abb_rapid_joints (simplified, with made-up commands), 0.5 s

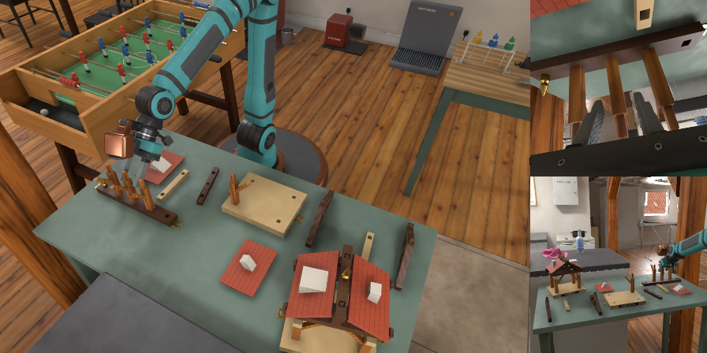R joints -11 -10 123 12 22 -16, 665 138 101, 68 22 -70, -31 95 -1, 42. Camera 879 903 825, -49 -50 -71, -72 70 0
MoveAbsJ [-11.2,-10.4,123.4,12.3,22.2,-16.4], v10, fine, tool0;
g_MoveTo 42.3;

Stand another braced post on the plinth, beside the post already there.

MoveAbsJ [-11.4,-8.7,123.4,13.0,20.5,-17.0], v40, fine, tool0;
